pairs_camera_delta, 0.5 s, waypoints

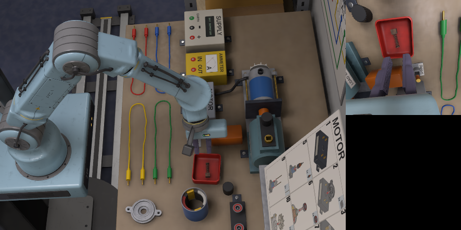R 70 91 1536, 12 75 65, -99 7 10, 20. Camera 1434, -11 -52 -84

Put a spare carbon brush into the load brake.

position x=-27 y=-53 z=+45 rotation rx=+16.6 ry=-1.5 rz=-1.8
